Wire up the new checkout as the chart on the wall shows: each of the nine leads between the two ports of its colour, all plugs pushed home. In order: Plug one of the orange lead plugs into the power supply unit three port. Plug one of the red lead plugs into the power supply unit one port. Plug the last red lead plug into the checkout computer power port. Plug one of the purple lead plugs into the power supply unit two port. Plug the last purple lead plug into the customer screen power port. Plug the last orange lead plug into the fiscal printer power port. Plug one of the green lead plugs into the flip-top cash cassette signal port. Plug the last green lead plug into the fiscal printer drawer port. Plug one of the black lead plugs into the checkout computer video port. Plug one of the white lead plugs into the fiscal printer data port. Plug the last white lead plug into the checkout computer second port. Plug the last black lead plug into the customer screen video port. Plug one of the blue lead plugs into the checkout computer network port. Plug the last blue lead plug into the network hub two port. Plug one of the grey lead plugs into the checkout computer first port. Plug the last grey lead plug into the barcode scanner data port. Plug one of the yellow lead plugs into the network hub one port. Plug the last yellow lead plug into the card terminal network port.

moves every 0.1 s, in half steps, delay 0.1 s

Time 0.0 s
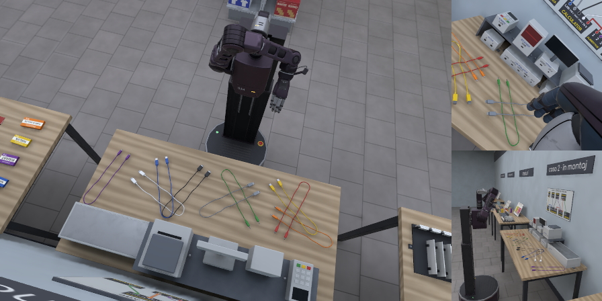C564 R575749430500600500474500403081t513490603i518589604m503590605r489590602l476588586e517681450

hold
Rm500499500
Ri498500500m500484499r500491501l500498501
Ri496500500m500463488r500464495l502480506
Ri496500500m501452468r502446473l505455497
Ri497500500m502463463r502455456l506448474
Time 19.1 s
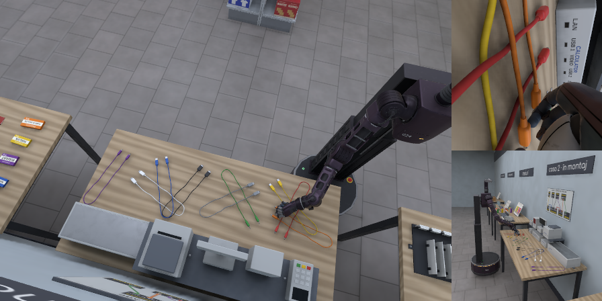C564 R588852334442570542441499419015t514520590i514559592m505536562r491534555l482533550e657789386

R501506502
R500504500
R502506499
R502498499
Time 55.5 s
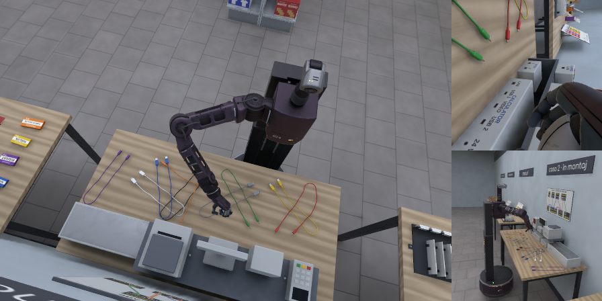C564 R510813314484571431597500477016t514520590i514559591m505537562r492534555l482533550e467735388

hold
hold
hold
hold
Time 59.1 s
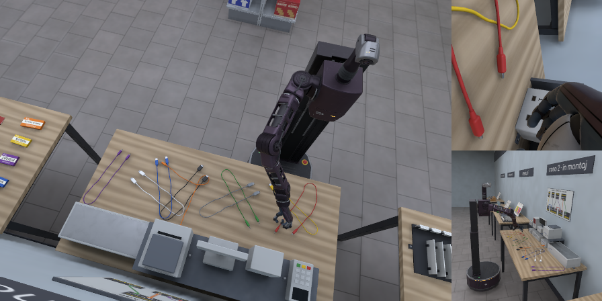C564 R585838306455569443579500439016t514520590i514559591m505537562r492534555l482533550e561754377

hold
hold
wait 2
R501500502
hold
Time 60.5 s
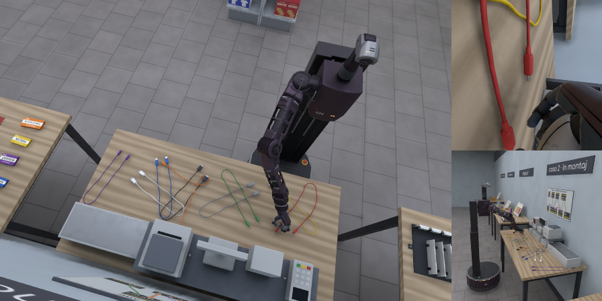C564 R585850305456569443579500438016t514520590i514559591m505537562r492534555l482533550e564768382

R503518501
hold
hold
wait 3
R503498501
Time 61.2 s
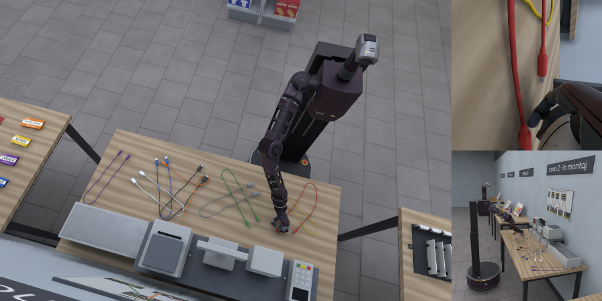C564 R585853305456570443579500438016t514520590i514559591m505537562r492534555l482533550e565770383

hold
hold
R503498501t501505500i501495500
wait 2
R503498501i500495500
Rt500501500
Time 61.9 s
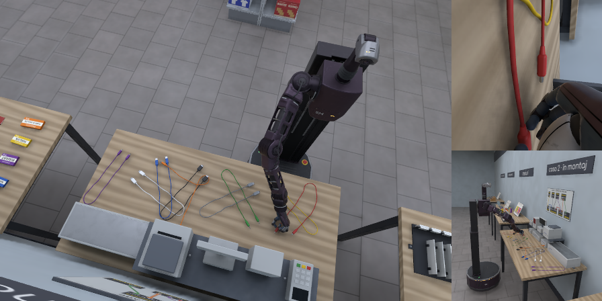C564 R585853305456570443579500438008t515524590i515554591m505537562r492534555l482533550e565770383

Rt499497500i500496500
Rt499496500i500495500
hold
Ri501495500
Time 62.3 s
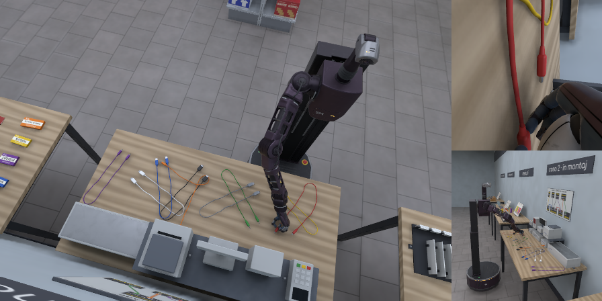C564 R585852305456570443579500438008t514522590i515548592m505537562r492534555l482533550e565770383

Ri501495500
Ri501495500
Rt500504499i500498498
Rt502514495i502490493m500500498r500500498l500500499
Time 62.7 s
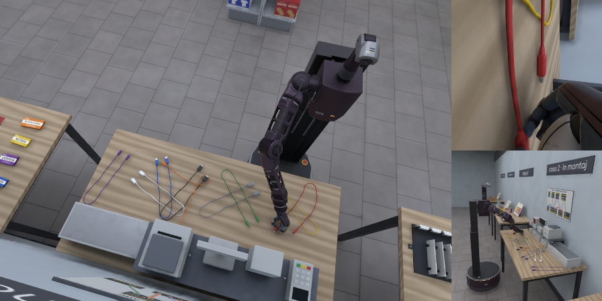C564 R585852305456570443579500438006t514521590i516544592m505537562r492534555l482533550e565770383

Rt503522490i504484486m500500497l500500498
Rt503524486i505480482r500500497
Rt503523486m500500497l501500498
Rt503524484i506477479m500500497r500500498l501500498
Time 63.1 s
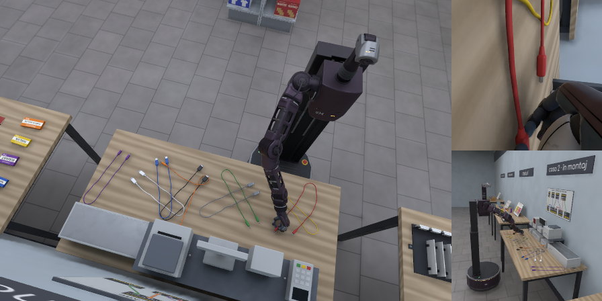C564 R585852306456570443579500438003t514525591i516545592m506537559r492534553l482533548e565770383

Rr500500498
R503482501m500500497r500500498l500500498
R503450501500498500500
R509418511500494500500i506476478m500500497r500500498l500500498
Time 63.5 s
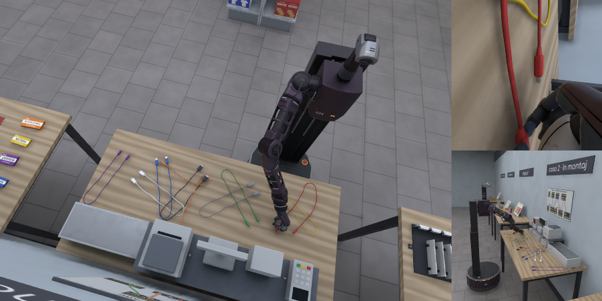C564 R585848306456570443579500439003t514526591i516546593m506537556r492534551l482533546e562766382

R522400530500490500500e453398483
R540408557500486500500e465396485
R555432581501482502500m500501498r500501498l500501499
R565460596501482502500e475460507
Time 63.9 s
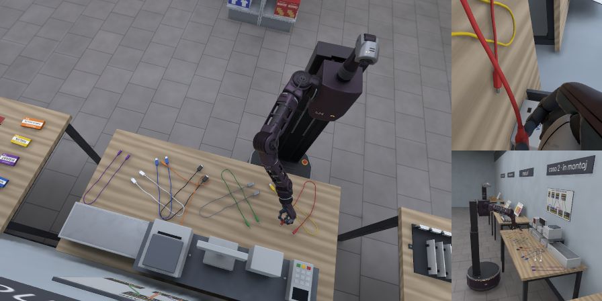C564 R593830318462569438585500448003t514526592i516546593m506537553r492534548l482534544e555748379

R566478598500482500500e476496515
R560488588500486500500e480510515
R551492572500490500500i506476477r499501499l500501499e491512508
R536494548500494500500e497508503
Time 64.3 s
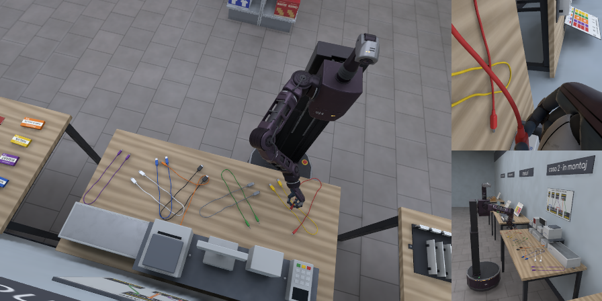C564 R603828332467569436589500455003t514526592i516546593m506538552r492535548l482535543e551748381

R521496524e497506503
Re500500500
hold
hold
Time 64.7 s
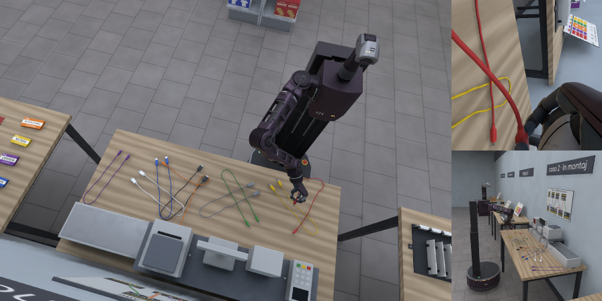C564 R606828335468569435590500456003t514526592i516546593m506538552r491535547l482535543e551749381

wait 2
B501498500
B503493500
R500500500 B505486500
B508478500
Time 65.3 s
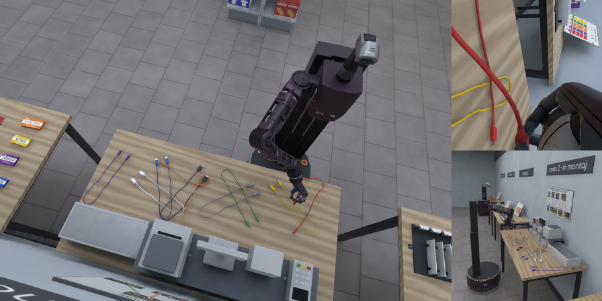C564 R604828335468569435590500456003t514526592i516546593m506538552r491535547l482535543e548749381

B511471501
B513465501
B515458500
B517453500
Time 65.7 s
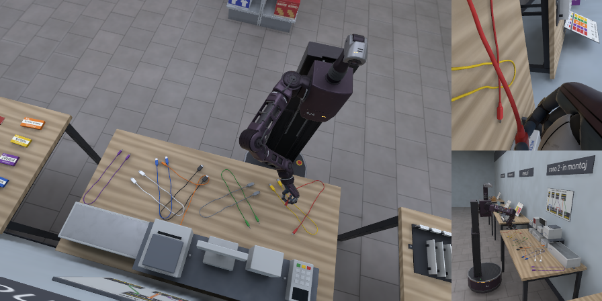C564 R590828333468569435590500456003t514526592i516546593m506538552r491535547l482535543e533749379

B519447501
B521444501
B522440501
B523437501
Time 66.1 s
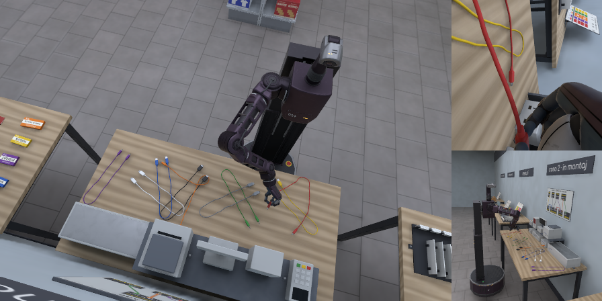C564 R566828330469569435590500456003t514526592i516546593m506538552r491535547l482535543e508749376

B523435501
B524435501
B524435501
B524436500
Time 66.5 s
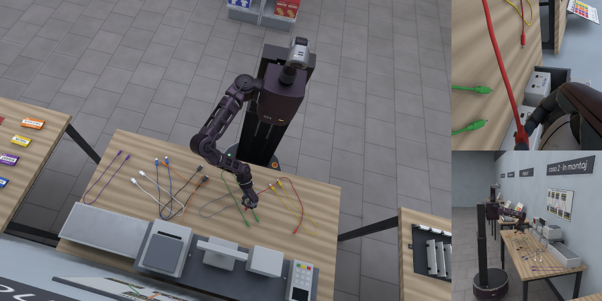C564 R536828326469569435590499456003t514526592i516546593m506538552r491535547l482535543e479749372

B523437500
B521441501
B520444501
B519448501
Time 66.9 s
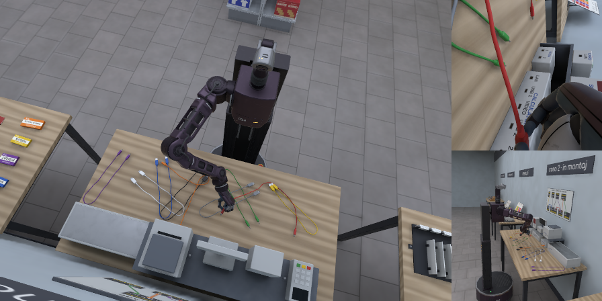C564 R506828322469569435590499457003t514526592i516546593m506538552r491535547l482535543e451749368

B517454501
B515459501
B513466500
B511472500
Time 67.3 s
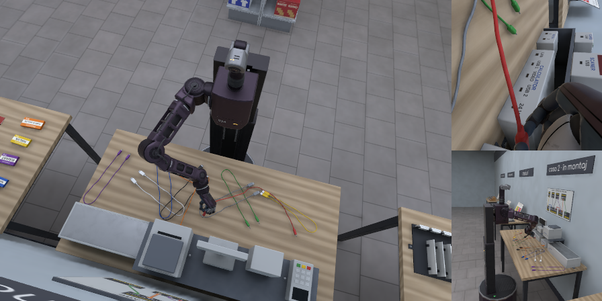C564 R489828319469569435590499457003t514526592i516546593m506538552r491535547l482535543e433749365

B507479500
B504487500
B502494500
hold
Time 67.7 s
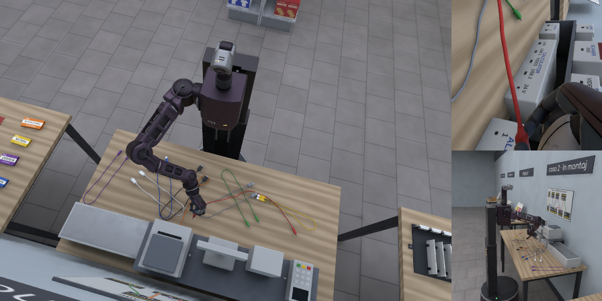C564 R480828319469569435590499457003t515526592i516546593m506538552r491535547l482535543e426749364

hold
hold
hold
R510512487500488500500e498514505
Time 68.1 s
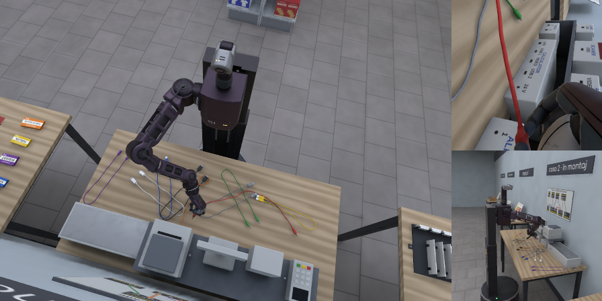C564 R480828318469569435590500457003t515526592i516546593m506538552r491535547l482535543e426749364

R519526472500478500500e502526506
R523536462500472500500e508530503
R524538459500474500500t502523483r500501500e517532499
R525536461501482502500e524532496
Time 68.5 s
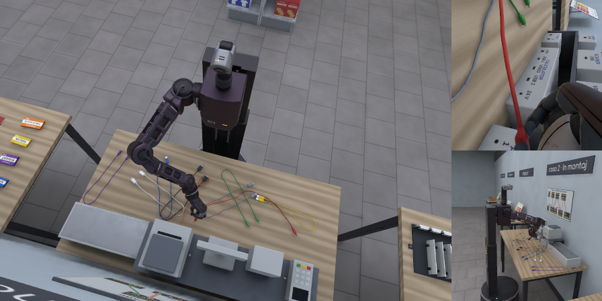C564 R484833313478569431595500470003t515526592i516546593m506538552r491535547l482535543e428754365

R522530466e526530495
R515516480e519516494
hold
hold
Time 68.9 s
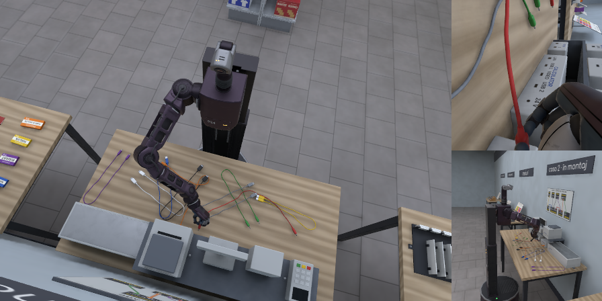C564 R487838307482569430597500475003t514526591i516546593m506538552r491536547l482535543e432758363

hold
R501500502
R503502501
R501516497
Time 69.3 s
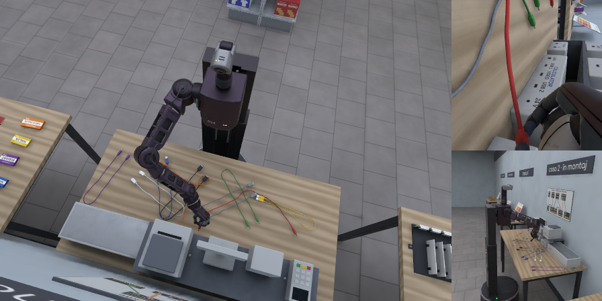C564 R487838307482569430597500475003t514526591i516546593m506538552r491536547l482535543e432758364

R501532493
R502540488499500498500
R502538484
R498526481
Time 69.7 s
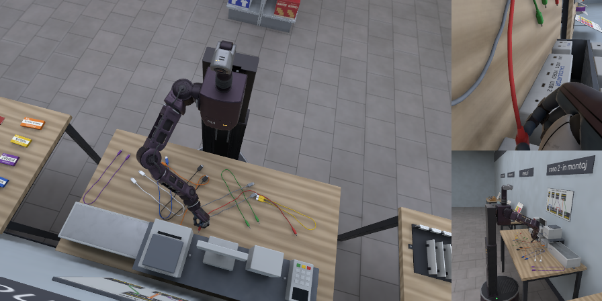C564 R487844305482569430597500475003t513527591i516546593m506538552r491536547l482535543e434765365

R498514479
R497504484
R498500490
R499498492
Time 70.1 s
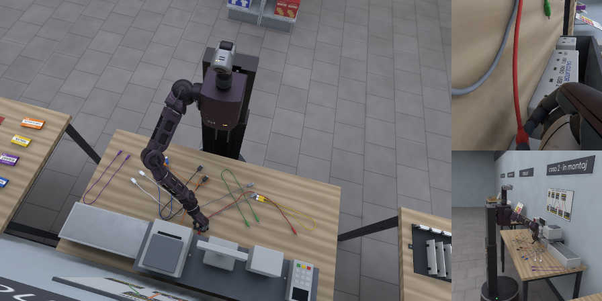C564 R486847301482569430597499475003t513527591i516546593m506538552r491536547l482535543e436767366

R499498494
R499498492
R498498490
R495498489
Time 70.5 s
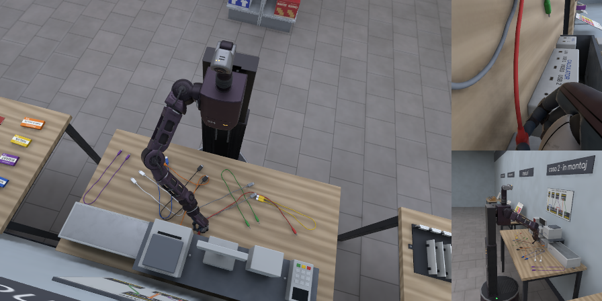C564 R486847300483570430597499475003t513527591i516546593m506538552r491536547l482535543e436768366

R495498489
R495498489
hold
hold
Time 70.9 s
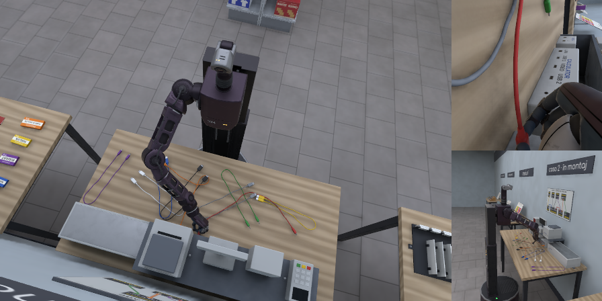C564 R486847300483570430597499475003t513527591i516546593m506538552r491536547l482535543e436768366

R494498487
R491498484
R490498482
R489498481
R490498478
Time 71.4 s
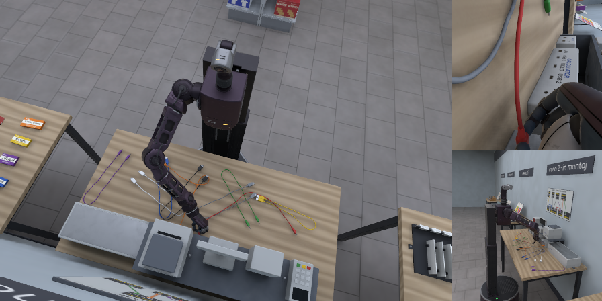C564 R485847299483570430597499476003t514527591i516547593m506538552r491536547l482535543e436768366

R492500477t502521486i505475478
R491500480
R494500485
Rt504522485i506475478
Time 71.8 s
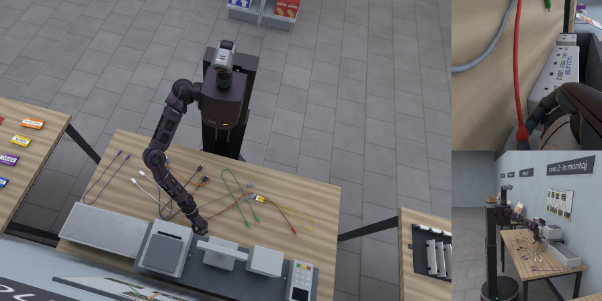C564 R485847298483570430597499476002t514528590i516547593m506538552r491536547l482535543e437769366

hold
hold
R498500496t501512494i502485491
R502500504t500501500i500499500
R502500506500500500500t500498500i500502500
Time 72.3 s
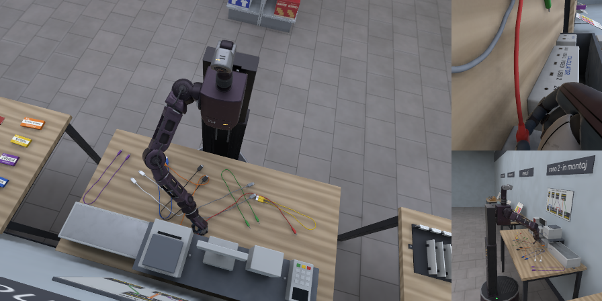C564 R485847298483569430597499475002t515528590i516547593m506538552r491536547l482535543e437768366

Rt500496500i499505500
Rt500490500i499512499m500499502r500500501l500500501
R504496505t499490501i498513498m500499506r500500503l500500503
R509474520t500496500i499508498m500498506r500499503l500499503
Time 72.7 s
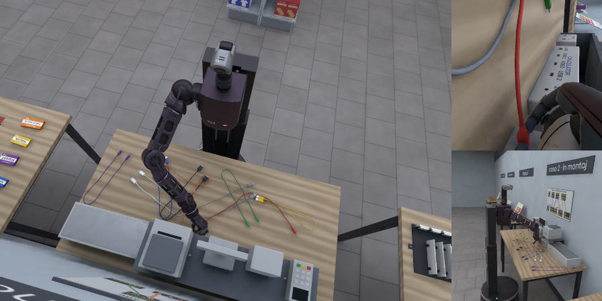C564 R485847298483570430597499475013t514521590i515555593m506537553r491536547l482535543e436768366

R513448540t500501500i499502499m500499506r500498505l501498505
R516418556500500500500m500500505r500499503
R514396564i500498500r500500503l500500502
R515376559i500499500r500500502l500500501
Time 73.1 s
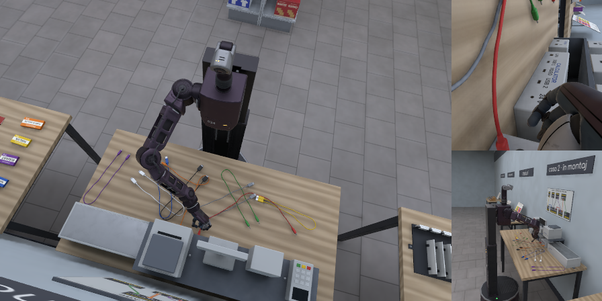C564 R487836306483569430597499476016t514519590i514560592m506536561r492535552l482533548e430753363

R514368548l500500501e482374488
R514372538
R510382528r500500501e548336479
R505404522499498498500l500500501e541364493
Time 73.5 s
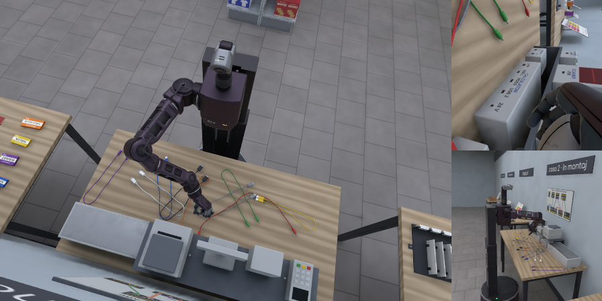C564 R489811315483569430597499476015t514520590i514559591m506536562r492534554l482533549e432726359

R502428514
R500462511r500499501
Rl501499500
hold
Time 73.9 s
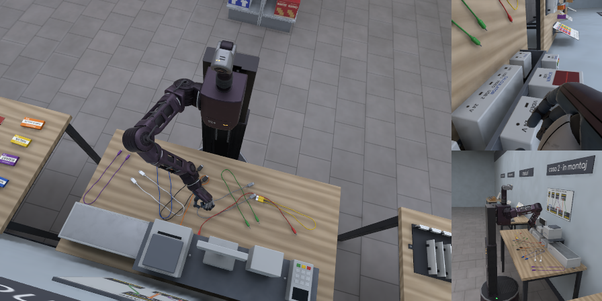C564 R489799318485569430597498476015t514520590i514559591m506536562r492534555l482533550e434714361

hold
R504498500
B499502500
B496510500
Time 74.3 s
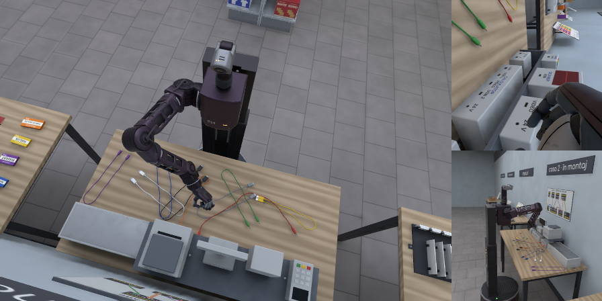C564 R490799318485569430597498476015t514520590i514559591m506536562r492533555l482532550e434714361

B492520500
B488531500
B484541500
R507498501500500500500 B480549499
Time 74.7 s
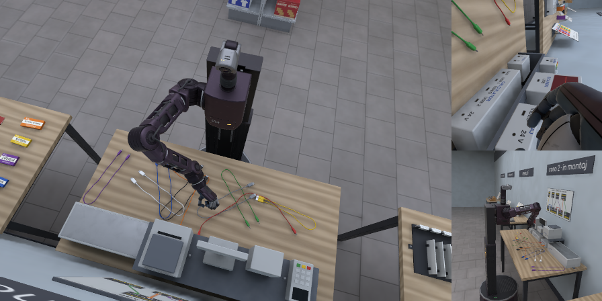C564 R500799320485569430597498477015t514520590i514559591m506536562r492533555l482532550e448714362

B478554499
R499500503 B476559499
B475561499
B475562499
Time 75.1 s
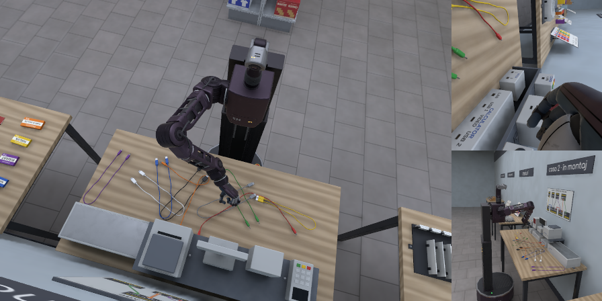C564 R525799324485570430597497476015t514520590i514559591m506536562r492533555l482532550e473714367

B476560500
B477557500
B479552499
B482545499
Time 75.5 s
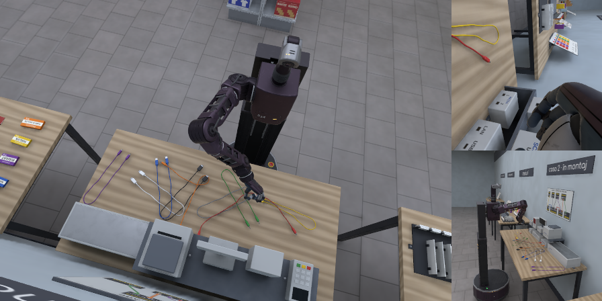C564 R552799329484569430597498476015t514520590i514559591m506536562r492533555l482532550e499714372

B486536500
B490526500
B494516500
hold
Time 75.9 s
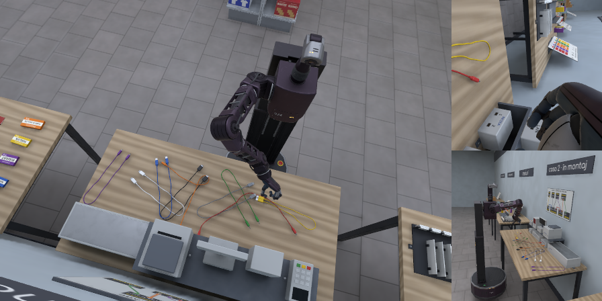C564 R568798331484569430597498476015t514520590i514559591m506536562r492533555l482532550e512714374

hold
hold
hold
hold
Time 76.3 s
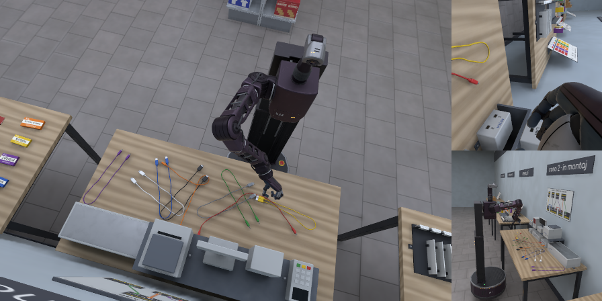C564 R567799331485570430597497476015t514520590i514559591m506536562r492533555l482532550e512714374

hold
R503504501
R501516502e500516500
R501532502e500532500
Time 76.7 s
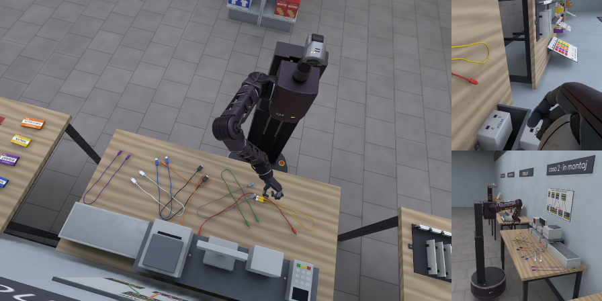C564 R568799331485569430597497476015t514520590i514559591m506536562r492533555l482532550e512715374

R503546501e500546500
R503554501e499556498
R503552501e499552498
R503546501e500546500
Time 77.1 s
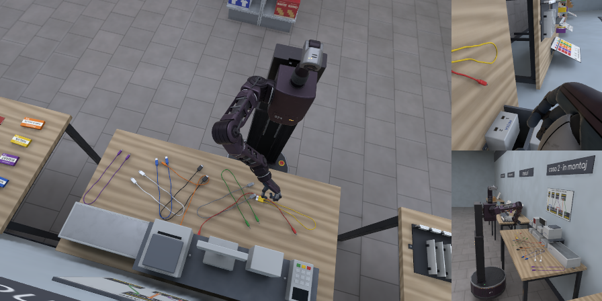C564 R567809331485570430597497476015t514520590i514559591m506536562r492533555l482532550e512725373

R503544501e502544499
R503544501e500544500
R503544501e500544500
R503544501e500544500
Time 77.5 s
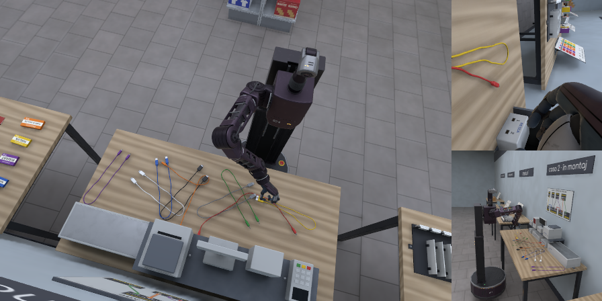C564 R567818331485570430597497476015t514520590i514559591m506536562r492533555l482532550e512734373

R503542501e500544500
R503540501e500542500
R503536501e499538503
R503524501e500526504
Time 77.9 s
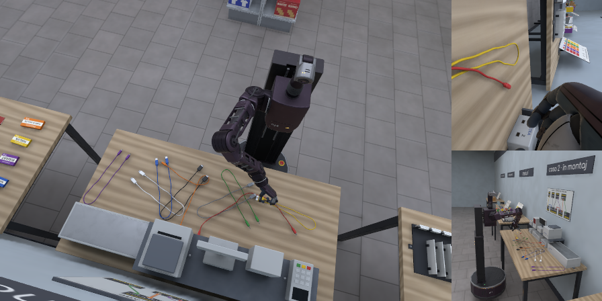C564 R568827331485570430597497476015t514520590i514559591m506536562r492533555l482532550e512743374

hold
hold
hold
hold
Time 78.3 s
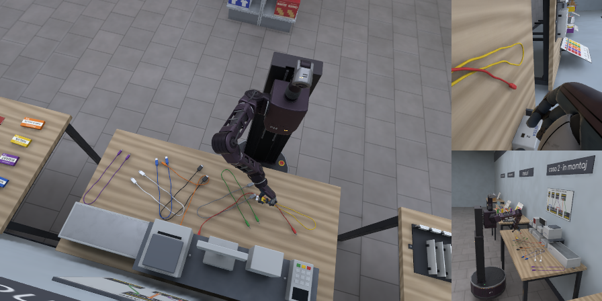C564 R568828331485569430597497476015t514520590i514559591m506536562r492533555l482532550e512744374

hold
R524500485500490500500
R550500470500480500500
R570500455501468502500
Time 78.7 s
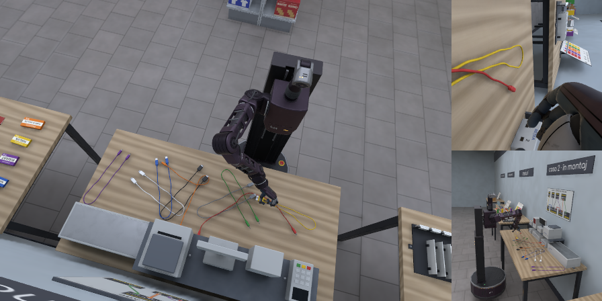C564 R572829328489570429598497482015t514520590i514559591m506536562r492533555l482532550e514745373

R579498451501456502500
R578498449499450503500
R574500450498448501500
R574506449498446501500
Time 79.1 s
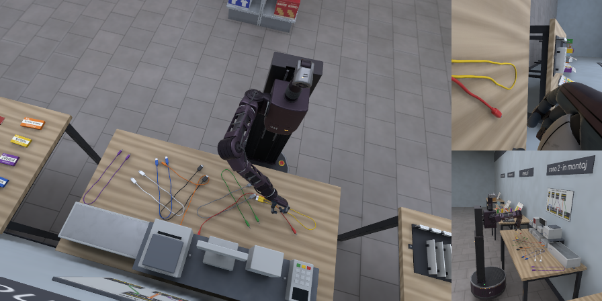C564 R588829318511570429599499514015t514520590i514559591m506536562r492533555l482532550e518752369

R571514448499448503500e506638493
R565528448499456503500e538634492
R563538455500462500500e569614492
R551542467499476498500
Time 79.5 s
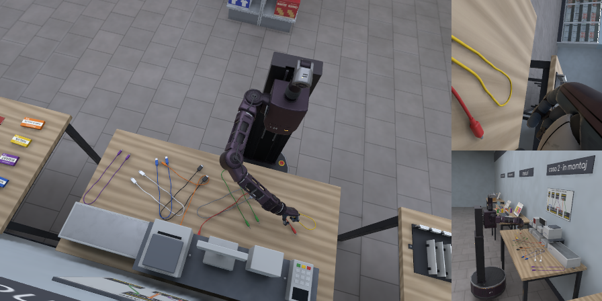C564 R602834308532570436590500545015t514520590i514559591m506536562r492533555l482532550e525777367

R539540479499488498500
R519526489
hold
hold
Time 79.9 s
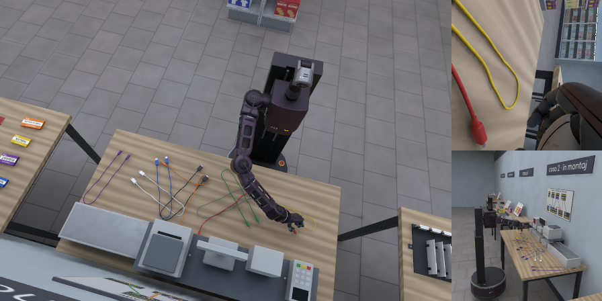C564 R607839305536570438587500549015t514520590i514559591m506536562r492533555l482532550e533785367

hold
hold
R503500501
hold
hold
R501500502
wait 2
R501528502
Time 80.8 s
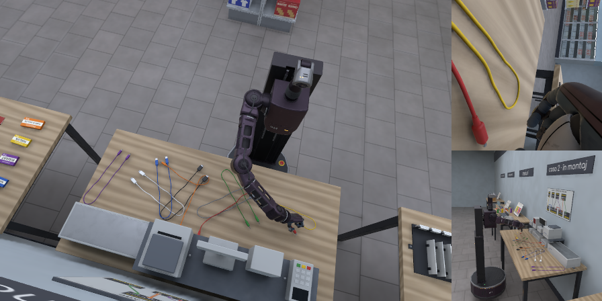C564 R607839305536569437587500549015t514520590i514559591m506536562r492533555l482532550e533785367

R500556500
R500568500499502503500
R500558500499502503500
R501534502
